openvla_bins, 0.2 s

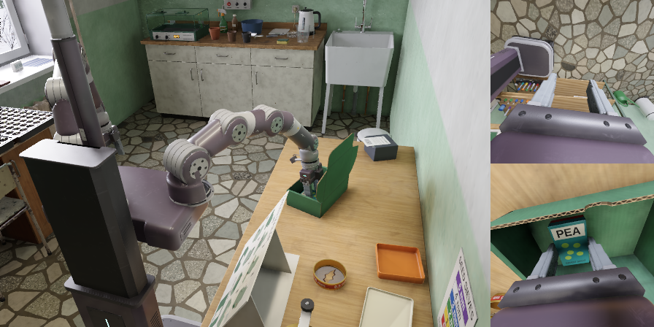R 273 120 1521, 17 88 44, 61 -44 65, 57. L -537 -29 1582, 19 83 52, 34 -55 76, 59. Base. Camera 947, -5 -85 -52

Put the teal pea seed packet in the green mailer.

128 128 128 128 128 128 190 128 128 128 128 128 128 159 128 128 128
